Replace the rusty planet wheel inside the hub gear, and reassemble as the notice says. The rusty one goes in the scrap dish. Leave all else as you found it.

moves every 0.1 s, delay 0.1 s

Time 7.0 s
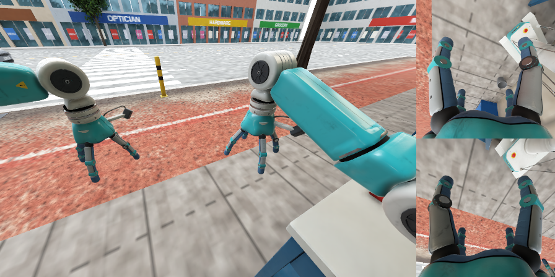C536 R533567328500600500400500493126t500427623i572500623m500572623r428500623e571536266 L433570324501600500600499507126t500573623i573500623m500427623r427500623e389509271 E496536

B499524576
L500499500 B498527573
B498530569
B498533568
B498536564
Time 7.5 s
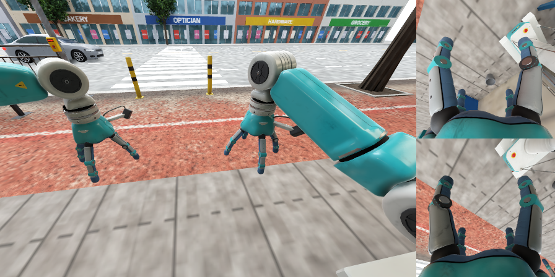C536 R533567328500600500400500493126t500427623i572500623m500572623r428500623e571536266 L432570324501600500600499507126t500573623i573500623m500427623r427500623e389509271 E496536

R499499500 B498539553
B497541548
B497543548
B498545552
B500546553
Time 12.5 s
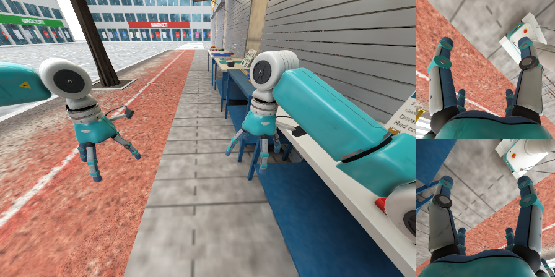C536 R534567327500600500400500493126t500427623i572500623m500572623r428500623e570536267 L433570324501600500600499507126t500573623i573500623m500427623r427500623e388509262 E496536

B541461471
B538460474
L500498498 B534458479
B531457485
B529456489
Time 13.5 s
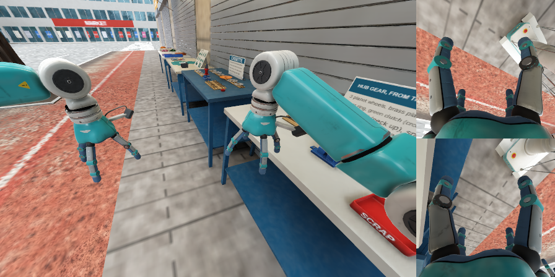C537 R534567327500600500400500493126t500427623i572500623m500572623r428500623e570536268 L433570324501600500600499507126t500573623i573500623m500427623r427500623e388509266 E496536

R500498498
hold
L498499497
hold
hold
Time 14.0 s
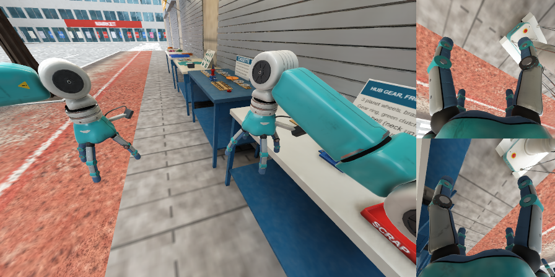C536 R534567328500600500400500493126t500427623i572500623m500572623r428500623e570536269 L433570324501600500600499507126t500573623i573500623m500427623r427500623e388509268 E496536

hold
hold
hold
hold
hold
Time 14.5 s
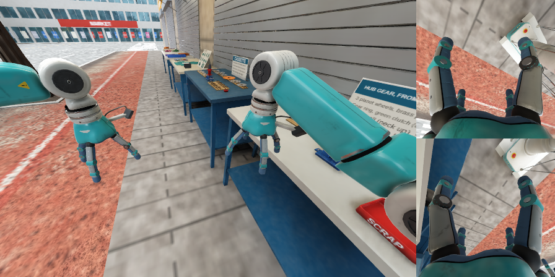C536 R534567328500600500400500493126t500427623i572500623m500572623r428500623e570536269 L433570324501600500600499507126t500573623i573500623m500427623r427500623e388509268 E496536

B500500500 E498499
E482492
E452479
R496498499500499500500 L495499496500499501500 E418464
R495500502500499500500 L495500498500499500500 E391452
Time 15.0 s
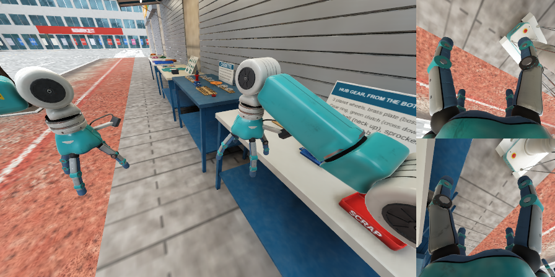C534 R523568330500600500402500482126t500427623i572500623m500572623r428500623e565537275 L423571316501600500598499518126t500573623i573500623m500427623r427500623e385510255 E489534

L499499498 E380447
R504497497 L504497499 E387451
R505498499500501500500 L504498501500501500500 E412462
R502499501 L501499503
hold
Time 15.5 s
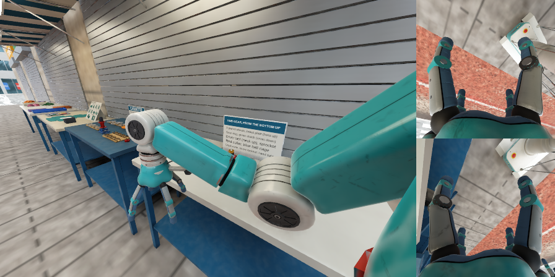C520 R466573325500600500427500432126t500427623i572500623m500572623r428500623e531542301 L390576259500600500574499568126t500573623i573500623m500427623r427500623e389515186 E457520

hold
L501498498
hold
hold
L500499500
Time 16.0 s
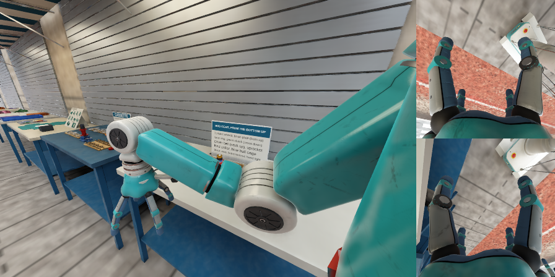C518 R461574323500600500430500429126t500427623i572500623m500572623r428500623e528543302 L388577254501600500570499571126t500573623i573500623m500427623r427500623e392515181 E454518

hold
hold
Re499503500 Le499502500
hold
R500498500e501505508 Le498505499
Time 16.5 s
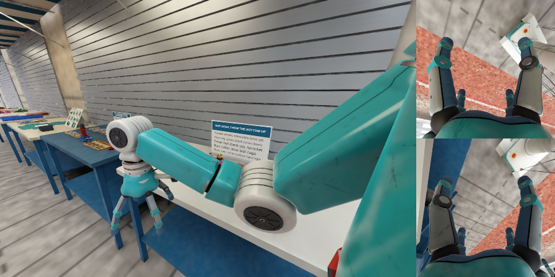C518 R461573323500600500430500429126t500427623i572500623m500572623r428500623e527542302 L388576254501600500570499571126t500573623i573500623m500427623r427500623e392515181 E454518

Re503503517 L500497500e498506499
Re505502522 Le497508499
R501497500e505501523 L501497500e497507499
Re504501523 Le497509499
Re502502523 Le497510499
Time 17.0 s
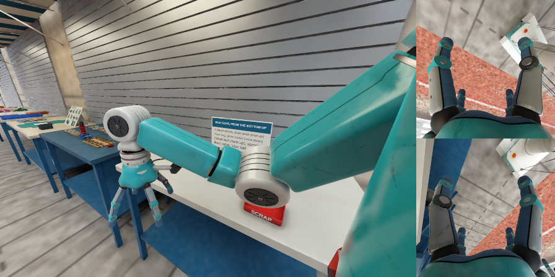C518 R462567323500600500430500429126t500427623i572500623m500572623r428500623e529538311 L388570254500600500570499571126t500573623i573500623m500427623r427500623e390512181 E454518

Re501502522 Le496510500
Re500502521 Le496511500
Re500501520 Le496512500
Re499501519 Le496512500
Re499501518 Le496511501
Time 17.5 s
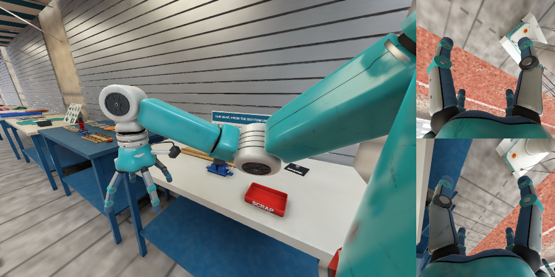C518 R462557323500600501430500429126t500427623i572500623m500572623r428500623e530529322 L388560254500600501570499571126t500573623i573500623m500427623r427500623e388508181 E454518

Re498501517 Le496512501
R500497500e498501515 Le496512501
Re498501514 Le497512502
Re498500513 Le497511502
Re498501512 Le497511502
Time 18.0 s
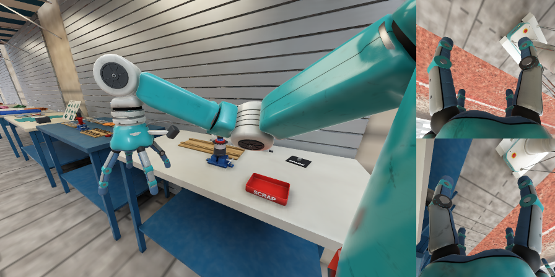C518 R462545323500600500430500428126t500427623i572500623m500572623r428500623e529518331 L388548253500600500570499571126t500573623i573500623m500427623r427500623e386503181 E454518

Re498501511 Le497511502
Re498502510 Le497511502
Re497502509 Le497511503
Re497503508 L501498500e497511503
Re497503508 Le497511503
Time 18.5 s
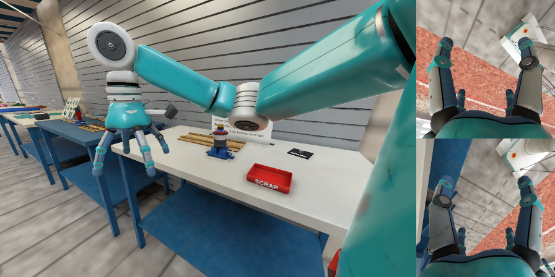C518 R462534323500600500430500428126t500427623i572500623m500572623r428500623e528508337 L388538253500600500571499571126t500573623i573500623m500427623r427500623e385498182 E454518

Re497504507 Le497512503
R501499499e497504506 Le497512503
Re497504506 Le497511503
Re498502505 Le498509503
Re499502504 L501499500e499507502
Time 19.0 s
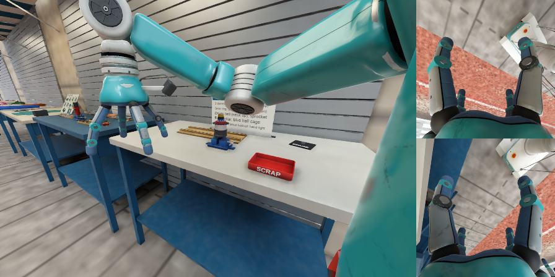C518 R462523323500600500430500428126t500427623i572500623m500572623r428500623e526498340 L388526253500600500571499571126t500573623i573500623m500427623r427500623e383492184 E454518

Re499501503 Le499506502
L501500499
R500500499e499502502 Le499504501
hold
hold
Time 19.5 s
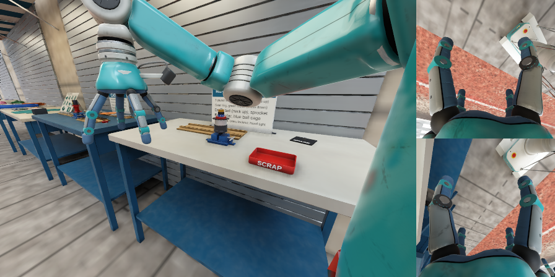C518 R462518323500600500430500428126t500427623i572500623m500572623r428500623e525493342 L388521253500600500571499571126t500573623i573500623m500427623r427500623e382490185 E454518

hold
hold
hold
hold
R500495504500516500500t500508500i492500500m500492500r508500500e506485506
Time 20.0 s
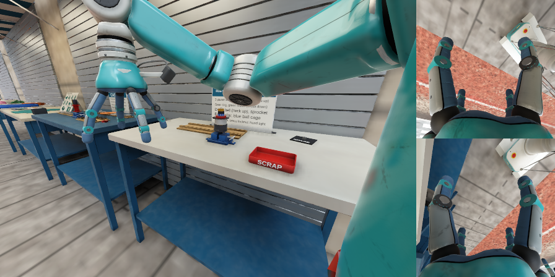C518 R462518323500600500430500428126t500427623i572500623m500572623r428500623e525494342 L388521253500600500571500571126t500573623i573500623m500427623r427500623e382490185 E454518

R500492509500533500500t500512500i488500500m500488500r512500500e509468510
R500490511500539500500t500511500i489500500m500489500r511500500e510461510
R500490511500540500500t500509499i490500499m500490499r510500499e511460508
R500490511500540500500t500506500i490500500m500489500r510500500e509464505
R500490512500540501500t500505500i489500500m500489500r511500500e505477502
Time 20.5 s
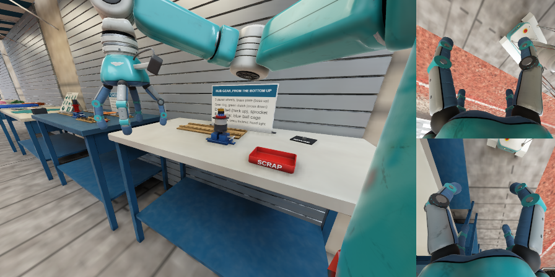C518 R461514328500600500402501481102t500442623i558500623m500558623r442500623e529478346 L388521253500600500571500571126t500573623i573500623m500427623r427500623e382490185 E454518

R500490511500540500500t500505500i488500500m500488500r512500500e504490501
R500491511499540500500t500506500i489500500m500489500r511500500e503494501
R500491511499540500500t500508500i489500500m500489500r511500500
R499490511500539500500t500508500i488500500m500488500r512500500
R500489510501539500500t500509500i488500500m500488500r512500500
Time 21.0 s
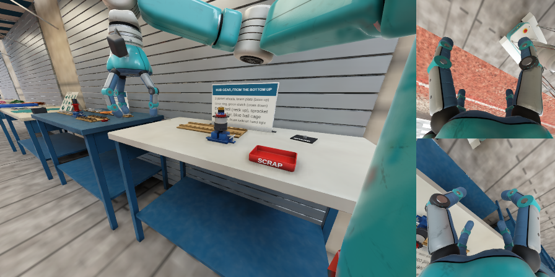C518 R461509334500600499415500552077t500451623i542500623m500541623r458500623e532469346 L388520253500600500571499571126t500573623i573500623m500427623r427500623e382490185 E454518

R500491511500540500500t500508500i488500500m500488500r512500500
R500491511500540500500t500512500i488500500m500488500r512500500
R500491511500540500500t500512500i494500500m500494500r506500500
R500490511500540500500t500512500i495500500m500495500r505500500
R500490511500539500500t500505499i493500498m500493498r507500498
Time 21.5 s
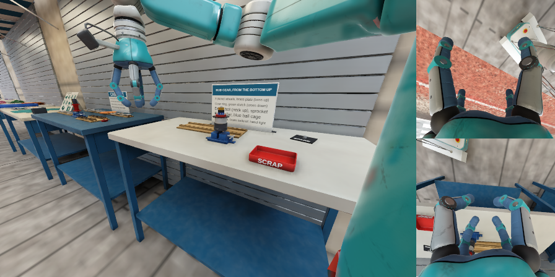C518 R460504341500600500473500596046t500467623i527500624m500527624r473500624e531467346 L388520253500600500571499571126t500573623i573500623m500427623r427500623e382490185 E454518

R500490511500539500500t500516494i474500488m500474488r526500488
R500491511500539500500t500504499i497500499m500497499r503500499
R500491511500540499500t500513496i485500493m500485493r515500493
R500491510500540499500t500497503i513500505m500513505r487500505e498491499
R500490510500540500500
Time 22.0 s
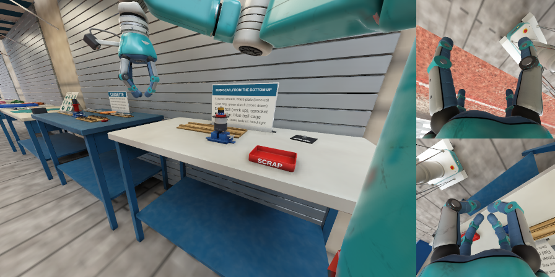C518 R460500347500600499544501590017t500481620i511500618m500511618r489500618e531465346 L388520253500600500571500571126t500573623i573500623m500427623r427500623e382490185 E454518

R500490511501539500500
R500493511500538500500i506500502r494500502e499490498
R499491509500535500500e500486497
R501493505500522500500
R501496501
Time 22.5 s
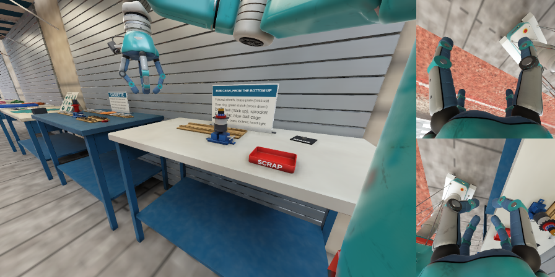C518 R460497353500600500591500542034t500476623i524500623m500524623r476500623e531460345 L388521253500600500571499571126t500573623i573500623m500427623r427500623e383490185 E454518

hold
hold
hold
hold
R501498498
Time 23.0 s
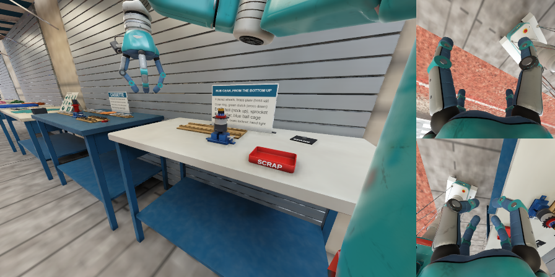C518 R460497353500600500592500540035t500476623i524500623m500524623r476500623e530460345 L388521253500600500571499571126t500573623i573500623m500427623r427500623e382490185 E454518

R501497498
hold
hold
hold
B502500497
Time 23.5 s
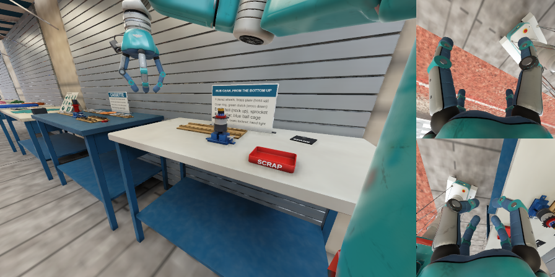C518 R460496352500600500592500540035t500476623i524500623m500524623r476500623e530459345 L388521253500600500571500571126t500573623i573500623m500427623r427500623e382490185 E454518

B507500488
L500499500 B515500475
R502499501 L500499501 B522499462
B529497451
L500500502 B535495444
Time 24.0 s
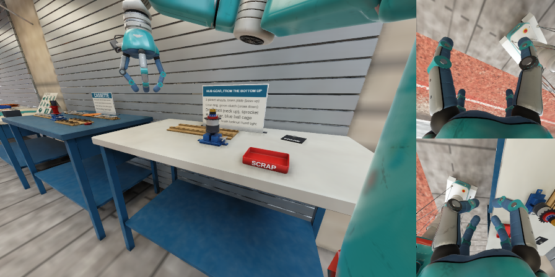C518 R460496352500600500592500540035t500476623i524500623m500524623r476500623e529460345 L388521254500600501571499571126t500573623i573500623m500427623r427500623e384490181 E454518

B540494443
R500500501 B542492444
L500498500 B544490445
B544488448
B543486452
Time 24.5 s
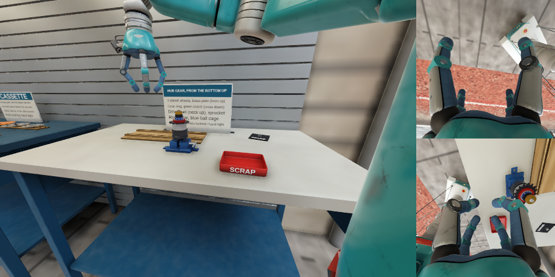C518 R460496353500600500592500540035t500476623i524500623m500524623r476500623e529460344 L388521254500600500571499571126t500573623i573500623m500427623r427500623e385490180 E454518

B541484457
B537482464
B532481474
B524480487
L502498497 B517478499
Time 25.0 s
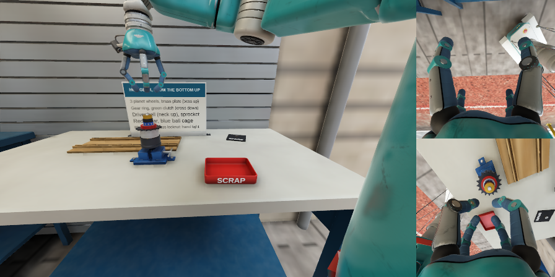C518 R460497353500600499592500540035t500476623i524500623m500524623r476500623e530459344 L388521254501600500571500571126t500573623i573500623m500427623r427500623e384490182 E454518

R501497497 B508477512
L501498497
hold
hold
hold
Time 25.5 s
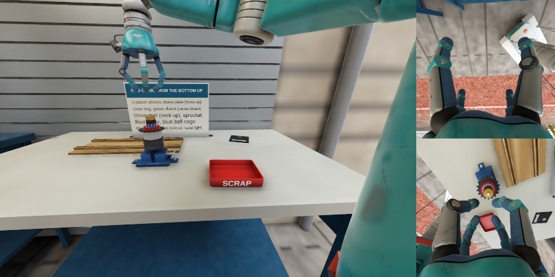C518 R460496352500600500592500540035t500476623i524500623m500524623r476500623e530459345 L388521253500600500571499571126t500573623i573500623m500427623r427500623e382490185 E454518

L500499500
hold
hold
hold
hold
